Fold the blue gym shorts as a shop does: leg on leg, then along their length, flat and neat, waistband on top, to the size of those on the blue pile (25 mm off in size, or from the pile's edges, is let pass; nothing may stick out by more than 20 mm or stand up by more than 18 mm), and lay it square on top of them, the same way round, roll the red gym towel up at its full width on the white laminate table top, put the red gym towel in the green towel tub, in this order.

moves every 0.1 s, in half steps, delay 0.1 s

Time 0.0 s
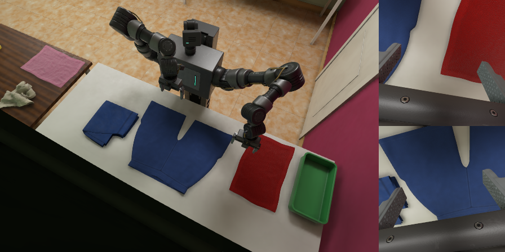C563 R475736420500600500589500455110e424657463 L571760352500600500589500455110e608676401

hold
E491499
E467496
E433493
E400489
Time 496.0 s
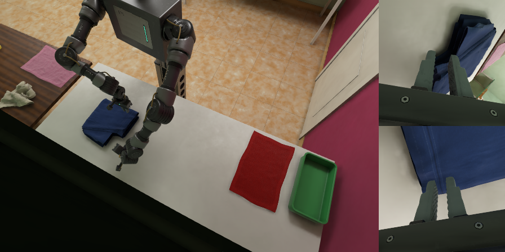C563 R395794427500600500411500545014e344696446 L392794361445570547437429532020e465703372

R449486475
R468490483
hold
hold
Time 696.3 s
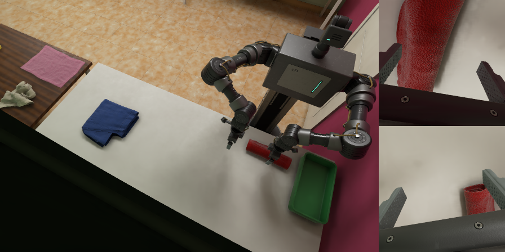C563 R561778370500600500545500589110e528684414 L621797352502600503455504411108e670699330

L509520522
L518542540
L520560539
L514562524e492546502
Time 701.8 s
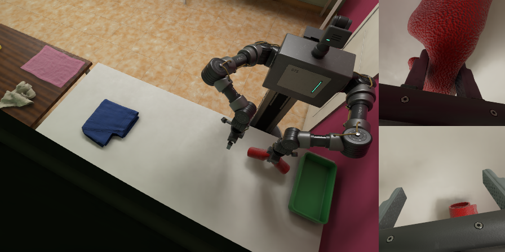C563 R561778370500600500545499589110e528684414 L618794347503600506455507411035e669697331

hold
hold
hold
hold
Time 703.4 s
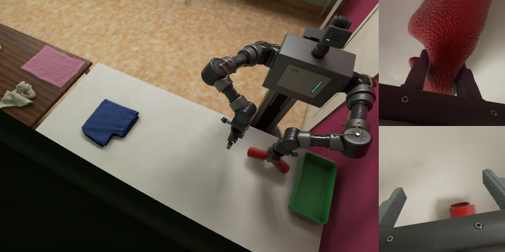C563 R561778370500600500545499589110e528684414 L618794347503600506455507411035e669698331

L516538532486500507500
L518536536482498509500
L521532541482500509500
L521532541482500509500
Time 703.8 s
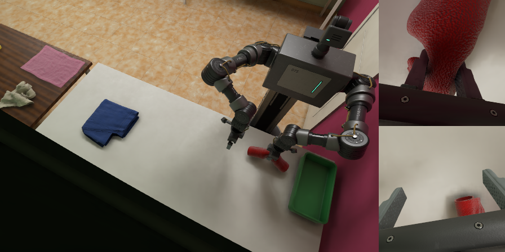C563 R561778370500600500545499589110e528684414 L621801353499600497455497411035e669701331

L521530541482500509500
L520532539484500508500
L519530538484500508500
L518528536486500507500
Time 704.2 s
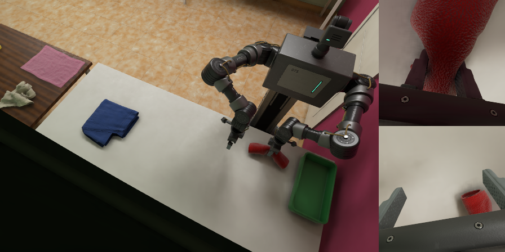C563 R561778370500600500545499589110e528684414 L625808362492598483456481412035e662708334

L516524532489500505500
L513520527491500504500
L509516518e476510519
L505512511
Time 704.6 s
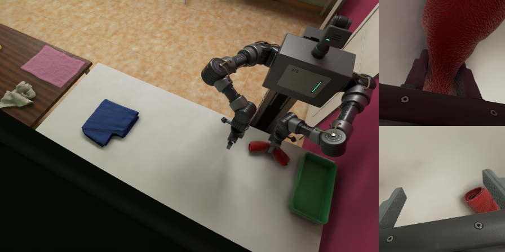C563 R561778370500600500545500589110e528684414 L628813368488596476457473414035e657712338

L503506505
hold
hold
L503500501
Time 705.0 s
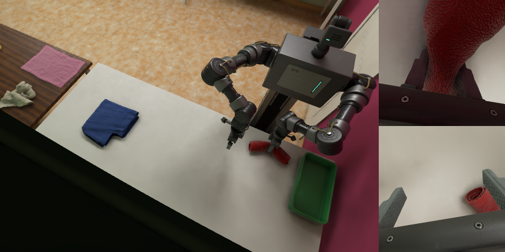C563 R561778370500600500545500589110e528684414 L629814369488596475457472414035e655713340

L501500497
L491500482
L483502466
L480502456502500499500
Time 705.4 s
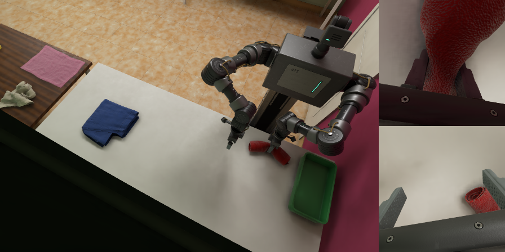C563 R561778370500600500545500589110e528684414 L627814366488596475457473414035e657713338

L481500458504500498500
L487498473
L495500489
hold
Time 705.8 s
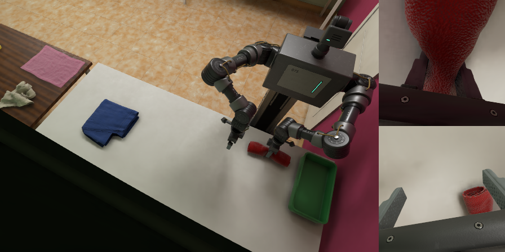C563 R561778370500600500545500589110e528684414 L625814360489597477457474414035e661712335

hold
L500500500
L500500500504500498519
L501498502511500495500
L502496504516500492539
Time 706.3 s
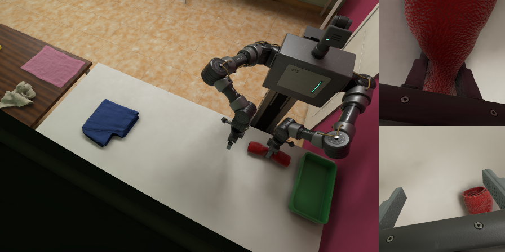C563 R561778370500600500545500589110e528684414 L625814360490597479456476413036e662712334

L502494504518500491500
L502494504516500492537
L501492502516500492500
L501484502516500492520
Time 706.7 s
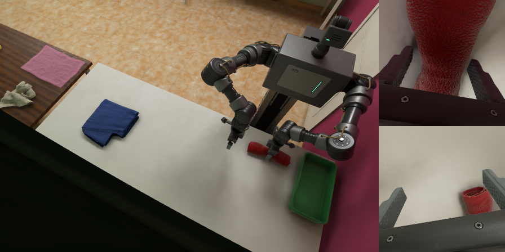C563 R561778370500600500545500589110e528684414 L625813361496599490455489411093e666711332

L501472502517500494500
L500456500515500495500
L499442498511500495500e513452494
L498448496507500496500e506454499
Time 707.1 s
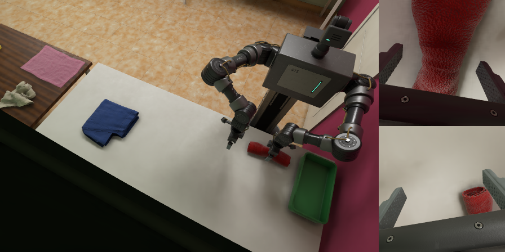C563 R561778370500600500545499589110e528684414 L625808361500600500455500411106e668708331

L498472501e501476502
L500492500
hold
hold
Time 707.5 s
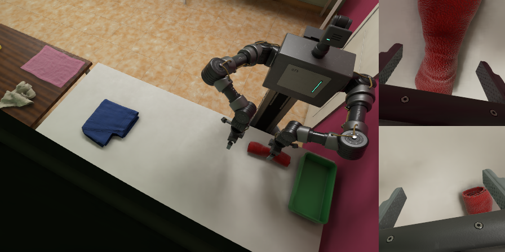C563 R561778370500600500545500589110e528684414 L625801361501600503455504411106e669702330

R531514504498500501500 L525496492496500502500
R564528511496500502500 L551492481493500504500
R586538511495500503500 L563490473491500504500
R593538507495500503500e546524445 L563494473491500504500
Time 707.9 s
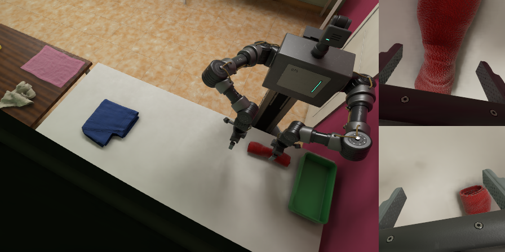C563 R567781371500600499545501589110e530686411 L629800359500600501455501411106e674701328

R595542506495500503500e555522441 L555496477491500504500
R592544505 L549500482490500503500
R591546503496500502500 L540504487492500502500
R588546501496500502500 L530508489495500503500
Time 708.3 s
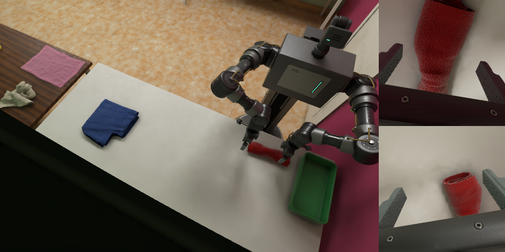C563 R586790372498600496545505589110e540691399 L641799354497600495455494411106e683700324

R579548496495500503500 L521510492
R566552494494500501497 L512516496498500501500
R544560494 L504534498
R522564495496500502500 L500552500497500499500e491542500
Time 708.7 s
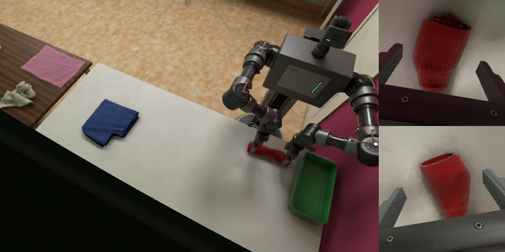C563 R603801371496600492545509589110e556703387 L646802352495600492455491411106e687703323

R507560496 L498558501e487544502
R502550499496500502500 L500550500496500502500
R500530500 L501530502
hold
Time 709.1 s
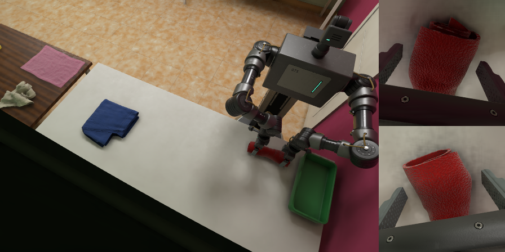C563 R605813371495599490545511589107e558712386 L646813352495599490455489411106e685711323

hold
hold
L500500500
R499502498500500500481 L499502498500500500482
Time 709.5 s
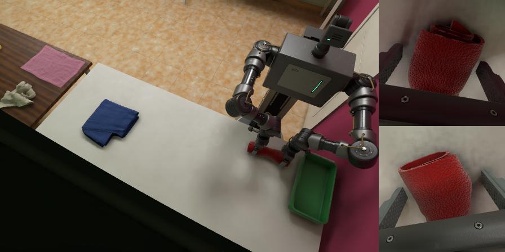C563 R605813371495599490545511589107e558712386 L646813352495599490455488411106e685711323

R498502496498500501500 L499502498498500501500
R498502496495500503461 L499502498495500503462
R499502498491500504500 L499502498491500504500
R500502500487500506460 L499500498487500506490
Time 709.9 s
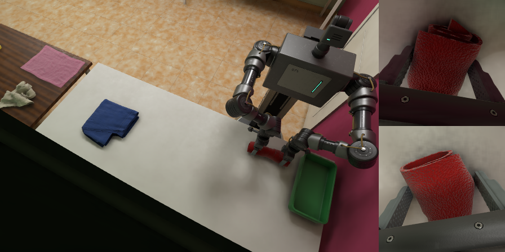C563 R605814370493599487544515588076e559712386 L645814352493599486456485412068e685712324

R500500500486500507500 L500500500486500507490
R500500500482500509490 L500500500482500509490
R498500501479500511490e538500487 L501502502479500511490
R501500502482500509490 L501500502482500509490
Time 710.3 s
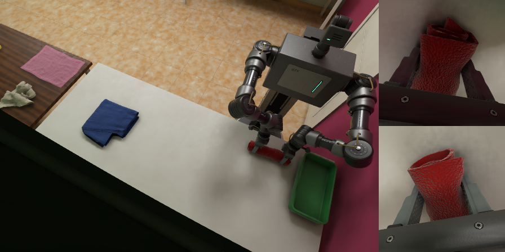C563 R605814370487596475543528586051e564713384 L645814352487596474457471414048e680713325

R501498502489500505490 L501500502489500505490
R500500500496500502493 L500500500496500502490
L499500498500500500496
hold
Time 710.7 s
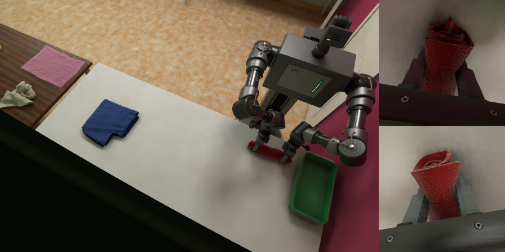C563 R605814370485594470542534584035e567712382 L645814352485594470458466416036e677714327

L500500500
hold
hold
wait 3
R497486499500494500500 L499486498498494501500
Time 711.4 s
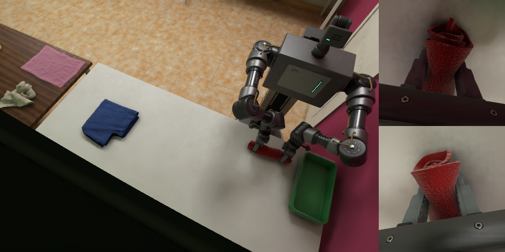C563 R605814370485594470542533584035e567712382 L645814352485594470458467416036e677714326

R494470496498490501500 L499470494498490501500
R488450490498488501500 L496450493498488501500
R482438482500488500500 L495438494500486500500e487430509
R475432468498482501500 L489432492497482499500e475418517
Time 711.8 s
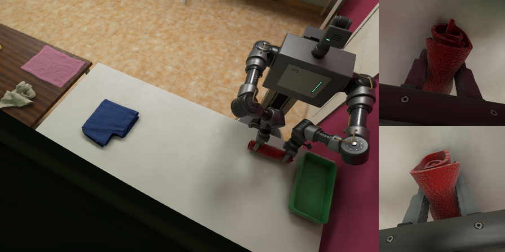C563 R603805368487594469536534587035e562705384 L645805351487594468465466413035e675705328

R470436462496480502500 L486436489496480500500e465410529
R478458471496486500500 L487458493e477436521
R489484487 L495484498500494500500e493472508
R501498497500498500500 L502498499
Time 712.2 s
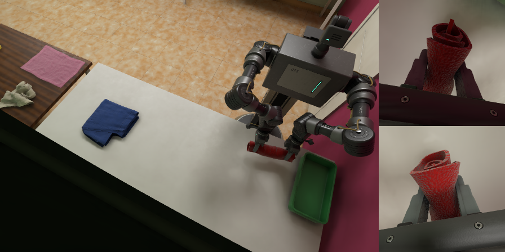C563 R598796363490593465527536589035e555697388 L642796349490593466473464411035e670692331

hold
hold
hold
hold
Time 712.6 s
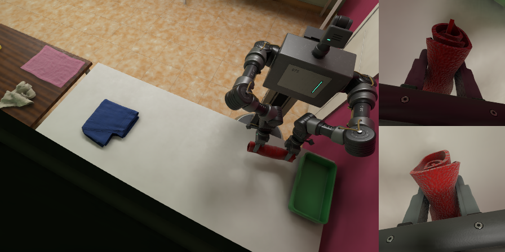C563 R599796362490593466526536590035e555697388 L643796349490593466473464410035e670692331

R499500503 L498500501
hold
hold
hold
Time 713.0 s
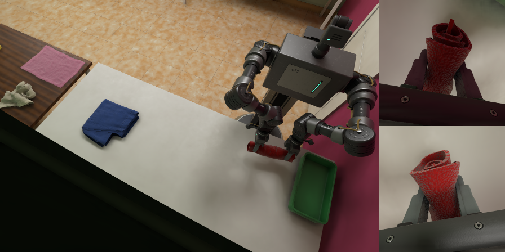C563 R598796363490593466527536590035e555697388 L643796349490593466473464410035e670692331

L499498503
hold
hold
hold
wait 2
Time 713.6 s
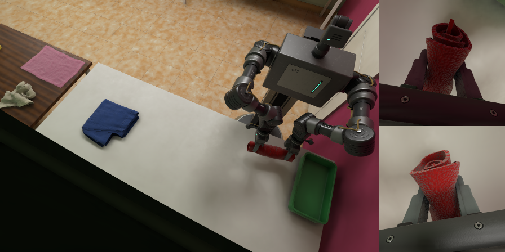C563 R598796363490593466527536590035e555697388 L643796349490593466473464410035e670692332

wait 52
R496496496500498500500 L499496498500498500500
R480482470500486500500 L487482491500486500500
R464466442500474500500 L475466481500474500500
R452456426500468500500e441470543 L466456477500468500500
R450456422500466500500e452474538 L464456478500466500500
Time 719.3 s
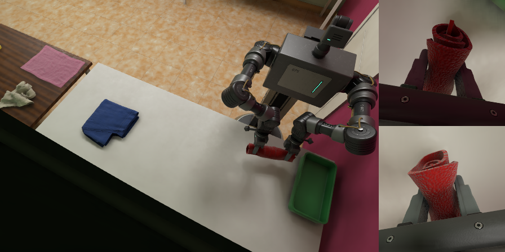C563 R594792355494593465516536592034e546694394 L640792347494593465484464408035e669687333

R453464420500464500500e462486530 L460464478500464500500
R456474417500462500500e470494524 L457474477500462500500
R453482416499462498500e482500513 L453482477500462500500e466480530
R452482417497464499500 L452482475500464500500e459474539
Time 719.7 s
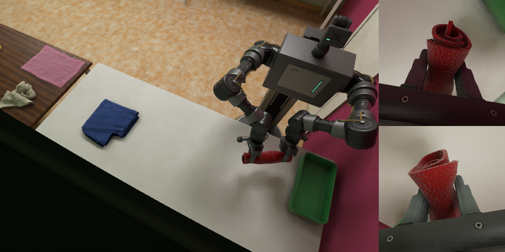C563 R585786341502594465495535594034e541692398 L632785343502594465505465407035e666683336

R460486429498468501500 L453486477498470501500
R468492440498474501500 L459492480498476501500
R474496444500478500500 L463496480500478500500
R476498447500480500500 L465498479500480500500
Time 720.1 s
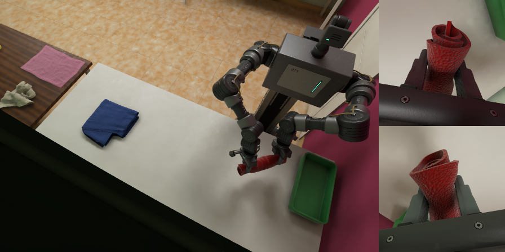C563 R576783324511593466473536589034e542693397 L622783338510593466527464411035e658681343

R484498468498486501500 L476500488500486500500
R492498488
hold
hold
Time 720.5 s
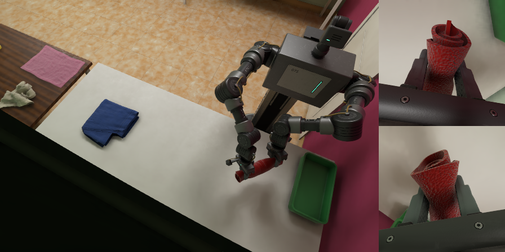C563 R573783318513593467466536587034e544694396 L618783336514593467534464413035e656683344

hold
hold
hold
R499500498 L501500497
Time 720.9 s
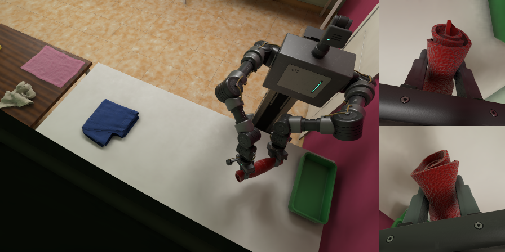C563 R573783318513593466466536587034e544694396 L618783336513593467534464413035e656683344

R501500497
hold
hold
hold
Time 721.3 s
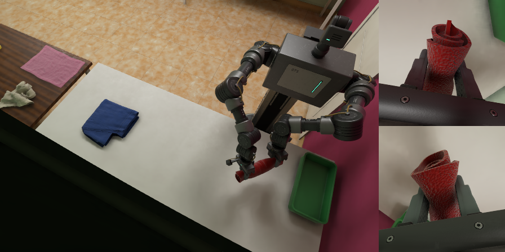C563 R573783318513593466466536587034e544694395 L618783335513593467534464413035e656683344

hold
hold
hold
hold
B501500500
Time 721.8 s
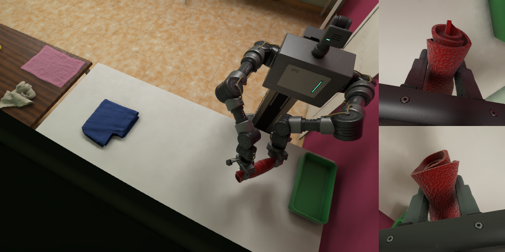C563 R573783318513593466466536587034e544694395 L618783335513593467534464413035e656683344

B503500500
B505500500
B506500500
B508500500
